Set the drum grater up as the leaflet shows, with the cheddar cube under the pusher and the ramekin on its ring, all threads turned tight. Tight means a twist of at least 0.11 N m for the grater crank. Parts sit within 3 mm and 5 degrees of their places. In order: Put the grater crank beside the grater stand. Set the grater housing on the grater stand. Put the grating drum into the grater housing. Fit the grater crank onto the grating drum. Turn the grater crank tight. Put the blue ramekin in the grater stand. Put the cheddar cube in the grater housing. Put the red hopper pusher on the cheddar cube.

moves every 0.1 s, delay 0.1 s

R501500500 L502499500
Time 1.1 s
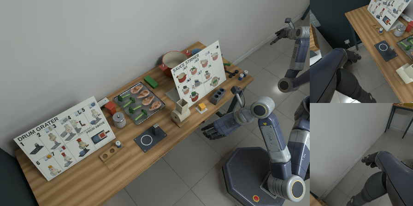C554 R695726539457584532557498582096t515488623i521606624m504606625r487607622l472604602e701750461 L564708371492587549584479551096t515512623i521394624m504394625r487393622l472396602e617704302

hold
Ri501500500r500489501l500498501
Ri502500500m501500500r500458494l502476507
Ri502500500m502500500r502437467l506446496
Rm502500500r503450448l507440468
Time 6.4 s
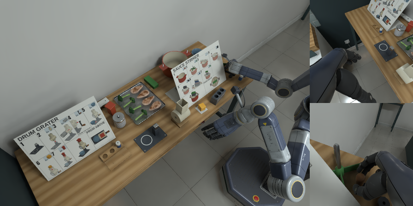C554 R629783533472587541572491568028t515525624i523569625m506568625r490540566l478538560e690747451 L564708371492587549584479551096t515512623i521394624m504394625r487393622l472396602e617704302

Rt500503500m500495500
Rt500504500i500496500m500495500
Rt500501500i500496500m500499500
Rt499499500
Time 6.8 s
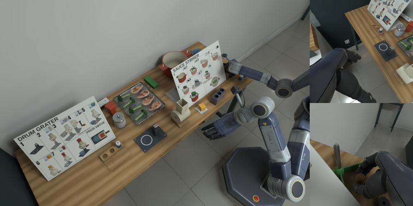C554 R629783533472587541572491568020t516528624i524564625m506563626r490540566l478538560e690747451 L564708371492587549584479551096t515512623i521394624m504394625r487393622l472396602e617704302

Ri500496500m500500499
hold
Ri500496500
Ri500496500
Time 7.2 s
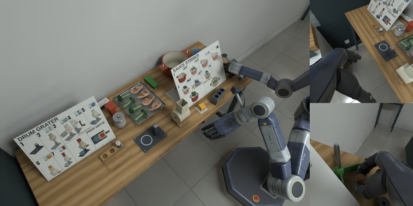C554 R629783533472587541572491568020t515527625i524560625m506563625r490540566l478538560e690747451 L564708371492587549584479551096t515512623i521394624m504394625r487393622l472396602e617704302

Rt500502500i500499500
Rt501507498i500499499m500498499l501501499
Rt501510498i499498499m500497499r500500497l501501497
hold
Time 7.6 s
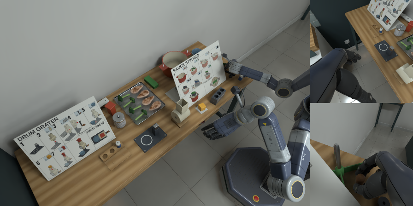C554 R629783533472587541572491568018t515528624i524559625m506562625r490540566l479539559e690747451 L564708371492587549584479551096t515512623i521394624m504394625r487393622l472396602e617704302

Rt500509498i499495498m500496498r500500497l501500497
Rt500509498i499494498m500494498r500500497l500500498
Rt500510497i499494498l500500498
Rr500500497l500500498
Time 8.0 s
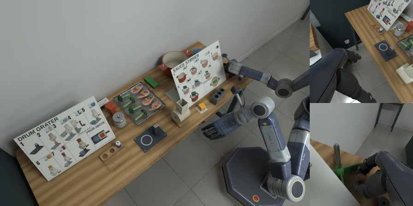C554 R629783533472587541572491568016t515530624i524559625m506562625r490540562l479539556e690747451 L564708371492587549584479551096t515512623i521394624m504394625r487393622l472396602e617704302

R501498500t501511497l500501498
R501487500r500501497l500501498
R501474500
R502463497500499500500l500501498
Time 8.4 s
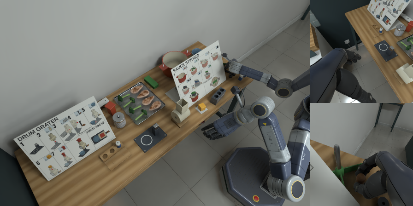C554 R628781533472587541572491568016t515530624i524558625m507562625r490540559l479540553e689747451 L564708371492587549584479551096t515512623i521394624m504394625r487393622l472396602e617704302

R503457493499498500500r500501499
R502459480497495499500
R501466467495491498500t501512497m499494497r499501499l500501499
R500475459496487497500t501514496i499494498m499493497r499501499
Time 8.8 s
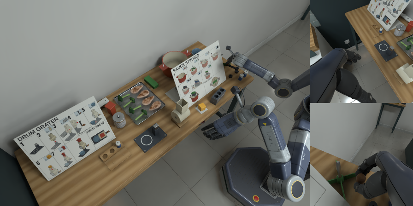C554 R629764529470588538570493571016t515530624i524558625m507562625r490541557l478541551e688747450 L564708371492587549584479551096t515512623i521394624m504394625r487393622l472396602e617704302

R499483454497484498500t501516496i499493498m499492497
R499489452498483499500r500501499
R500493452498483499500i499492498m500491497
R501496453499483500500t501515495m500491496
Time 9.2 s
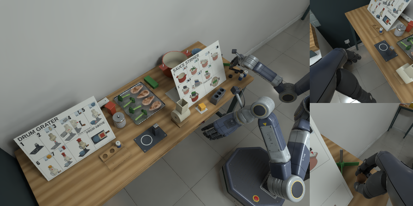C554 R628756509466590527552494585014t515531624i524558625m506562625r490542556l478542551e694750444 L564708371492587549584479551096t515512623i521394624m504394625r487393622l472396602e617704302

R502499454500482500500
R504502454500482500500
R505504454500482501500
R507506455500483502500
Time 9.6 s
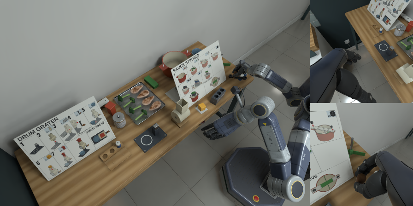C554 R628756488460590517527494596014t515531624i524556625m506562625r490543556l478542551e705755439 L564708371492587549584479551096t515512623i521394624m504394625r487393622l472396602e617704302

R508507456500483502500
R510507457500482502500
R511508457500482502500
R512510458500482502500
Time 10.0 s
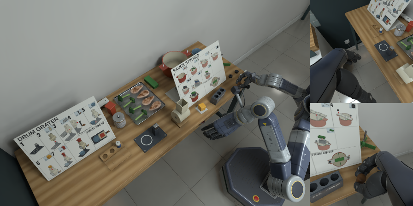C554 R631758468454589506501494600014t515531624i524556625m506562625r490543556l478542551e720758438 L564708371492587549584479551096t515512623i521394624m504394625r487393622l472396602e617704302

R513511459501483502500
R514511462501484502500
R513510465501485502500
R511508472500488502500
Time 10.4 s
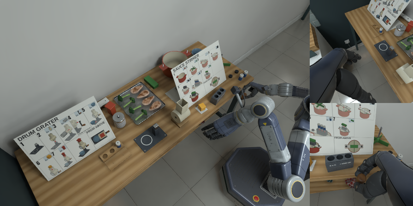C554 R636763450452588495476492597014t515531624i524556625m506562625r490543556l478542551e735758440 L564708371492587549584479551096t515512623i521394624m504394625r487393622l472396602e616704302

R508506481500491502500
R505504490
hold
hold
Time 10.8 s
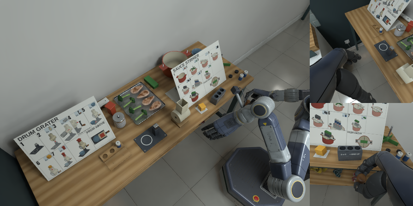C554 R639766440451586489463491593014t515531624i524556625m506562625r490543556l478542551e743757443 L564708371492587549584479551096t515512623i521394624m504394625r487393622l472396602e616704302

hold
B501502501
L502499500 B505507504
B511515508
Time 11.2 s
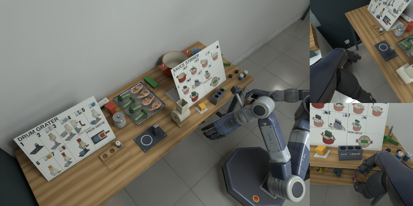C554 R638766440451586489463491593014t515531624i524556625m506562625r490543556l478542551e743757443 L564708371492587549583479551096t515512623i521394624m504394625r487393622l472396602e616704302

B517523512
B522530515
B526537518
B530543522
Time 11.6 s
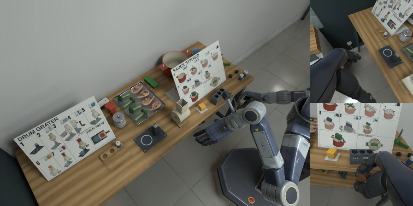C554 R623766435451586487460491591014t515531624i524556625m506562625r490543556l478542551e730757442 L552708363490587548581479554096t515512623i521394624m504394625r487393622l472396602e608704296

B533548525
B535551526
B537554527
B539556529
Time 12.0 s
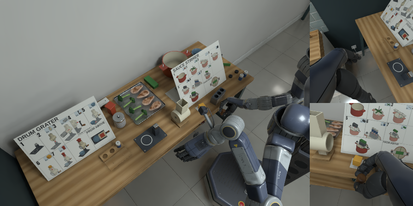C554 R594766423453586483453491588014t515531624i524556625m506562625r490543556l478542551e701757438 L528708345486587548577479560096t515512623i521394624m504394625r487393622l472396602e591704284

B539557529
B538556528
B537553527
B536550526
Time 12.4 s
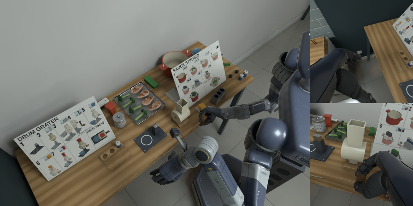C554 R562766406454587479445491583014t515531624i524556625m506562625r490543556l478542551e668757430 L503708323483587546571479567096t515512623i521394624m504394625r487393622l472396602e571704268

B533546524
B529542521
B525536518
B520529515
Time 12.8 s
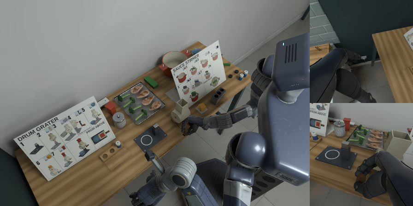C554 R537766391456587476440491579014t515531624i524556625m506562625r490543556l478542551e640757422 L485708304479587545567479571096t515512623i521394624m504394625r487393622l472396602e556704253

B515521512
Rt500515496i498493497 B510513507
hold
hold
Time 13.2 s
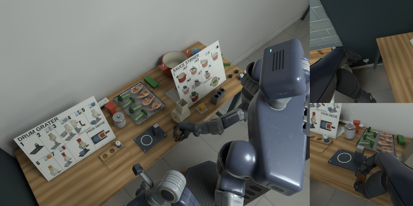C554 R528766384457587475437491577014t515530624i524556625m506562625r490543556l478542551e628757418 L477708295478587544564479573096t515512623i521394624m504394625r487393622l472396602e549704245

hold
hold
hold
hold
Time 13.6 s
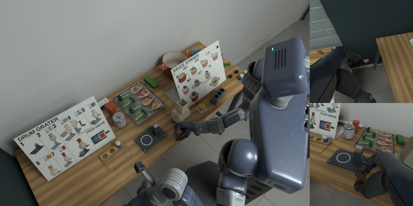C554 R529766384456586475437491577014t514530624i524556625m506562625r490543556l478542551e627757418 L478708296478587544565479573096t515512623i521394624m504394625r487393622l472396602e549704245

hold
hold
hold
R494505504501501499500
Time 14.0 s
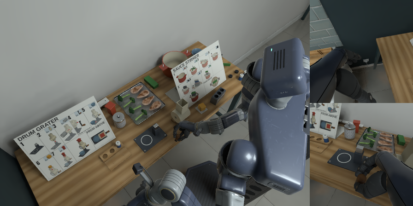C554 R528766384457586475437491577014t514530624i524556625m506562625r490543556l478542551e627757417 L478708296478587544565479573096t515512623i521394624m504394625r487393622l472396602e548704245

R485511506502502498500
R480514510
R480514513500500500500
R484511514499500501500
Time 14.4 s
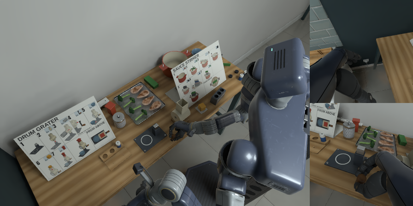C554 R521771387458588477438491578014t514530624i524556625m506562625r490543556l478542551e624757415 L478708295478587544565479573096t515512623i521394624m504394625r487393622l472396602e548704245

R489508511498500502500
R495504507
hold
R501499500
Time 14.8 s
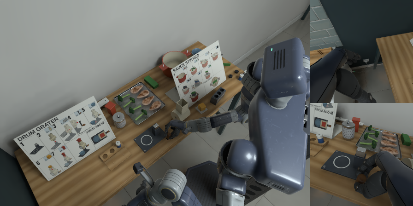C554 R517774391457587475438492578014t514530624i524556625m506562625r490543556l478542551e624757414 L478708296478587544565479573096t515512623i521394624m504394625r487393622l472396602e548704245

Rt502516495
hold
hold
R500504501501501497500
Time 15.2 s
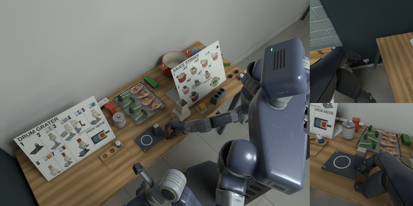C554 R516774391457587475438491578014t515530624i524556625m506562625r490543556l478542551e624757414 L478708295478587544565479573096t515512623i521394624m504394625r487393622l472396602e548704245

R499508500501501495500
R498510499501501494500
R499510500501502493500
R499509500501502493500
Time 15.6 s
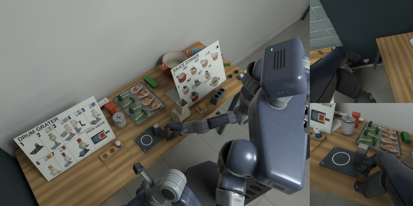C554 R516778391463590477439495579014t515530624i524556625m506562625r490543556l478542551e621758412 L478708296478587544565479573096t515512623i521394624m504394625r487393622l472396602e548704245

R500508500501502494500
R500507500
R501506500500500499500
R501506500
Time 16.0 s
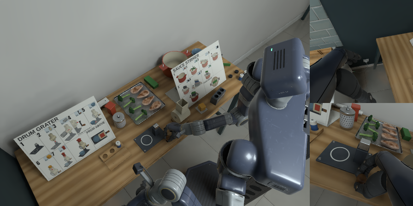C554 R515782391469593479441498581014t515530624i524556625m506562625r490543556l478542551e617758411 L478708296478587544565479573096t515512623i521394624m504394625r487393622l472396602e548704245

R501505501
R501503501
hold
hold
Rt501508498i499497499m500495498 L503500508500505500500
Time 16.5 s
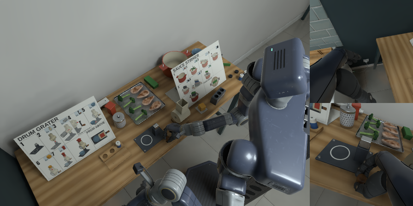C554 R515784391469593479441499580014t515530624i524556625m506562625r490543556l478542551e617758411 L478708295478587544565479573096t515512623i521394624m504394625r487393622l472396602e548704245

Rt499500500i500499500m500499500 L506500516501510501500
Rt500499500i500501500m500501500 L508500523502514501500
Rt500498500i500503500m500503500 L509501527502516501500
Rt500497500i500504500m500504500 L510501530502518501500e495506504
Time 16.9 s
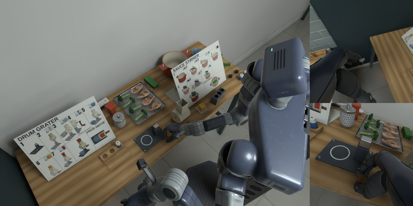C554 R515784391469593479441499580016t515528625i524557625m506562625r490543556l478542551e617758411 L480708302483586548574478564096t515512623i521394624m504394625r487393622l472396602e548706246

R502498500t500501500i500501500m500500499 L511501531502518501500e494505504
R504487502t500493500i500511500m500507500r500499502l500499501 L510501531502518501500e492506505
R506474505500500500500t500485500i500518501m500516501r500498506l501497503 L510500530502519501500e491506506
R504462509501501498500t500478500i499522501m500522501r500498506l500499504 L510500531502519501500
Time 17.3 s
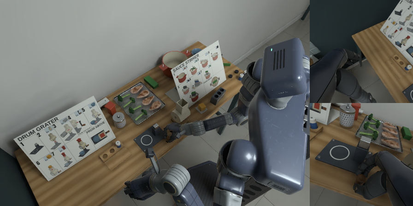C554 R516782391469593479441499580023t515526625i524562625m506566624r490542556l478542551e617758411 L484709315496585553588478541096t515512623i521394624m504394625r487393622l472396602e545709248

R501455512502503496500t500475500i500528500m500525501r500498504l501498504 L511501531502518501500
R495452516503505493500t501475499i500525500m500526500r500500504l501499506 L510502531502518501500
R489453520504506490500t501483498i500518499l501499504 L509501531502519501500
R486453521505507489500i500509498r500501503 L510501531502519501500e485503508
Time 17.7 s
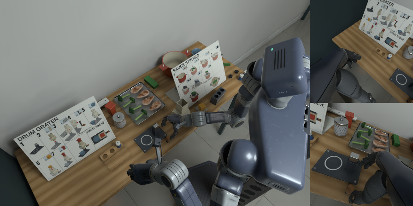C554 R516764396474595483444500583085t515496625i524596626m506597626r490540563l479539556e607758407 L489710328510583554597479514096t515512623i521394624m504394625r487393622l472396602e539712251

R486454521505507489500i500504498r500500502l500500501 L510501530502518501500e485502508
R487455521505507489500l500500501e443475481 L510500528502516501500e485502509
R487457521505507490500e453470467 L510500526502515501500
R481467517503504494500e465470463 L508500522501512501500
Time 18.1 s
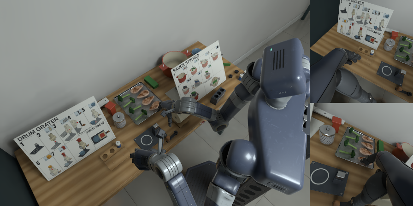C554 R510744406488599491453502588096t516488623i524602626m506606626r490540566l479539559e580750398 L493710341524582552597480487096t515512623i521394624m504394625r487393622l472396602e532713255

R472480512500500498500e474473472 L506500516501510501500
R464497513497497503500e484483489 L504500510501506501500
R460514516495495507500e493496503 L503500505
R461525520495494508500e498503510
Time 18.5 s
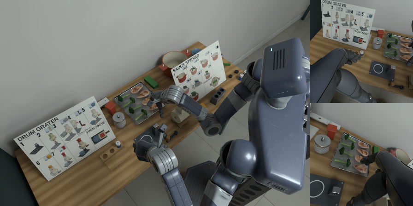C554 R498735412493599491455504589096t516488623i524601626m506606626r490540566l479539559e568739387 L495711348531582549594481472096t515512623i521394624m504394625r487393622l472396602e528713258

R463529522496494508500
R463529523496495509500e499505518
R463529523496495509500e497503520
R462527522496495509500
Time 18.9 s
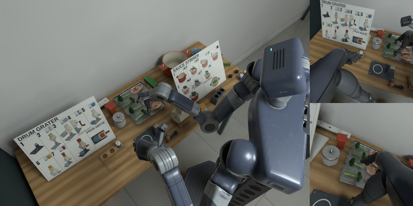C554 R480746421484597484447505584096t516488623i524601626m506606626r490540566l479539559e566739392 L495711349530582549594482472096t515512623i521394624m504394625r487393622l472396602e528713258

R460525519496495509500
R458519513496494509500
R457512505496494510500
R464507499497495510500
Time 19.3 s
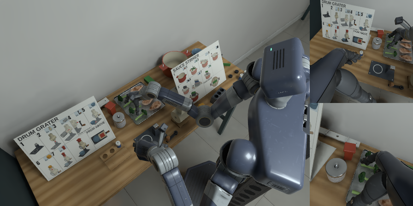C554 R462756428476594476439504579096t516488623i524601626m506606626r490540566l479539559e562737399 L495711349530582549594482472096t515512623i521394624m504394625r487393622l472396602e528713258

R474503496498496508500
R486501497499497505500
R495500499499499503500
hold
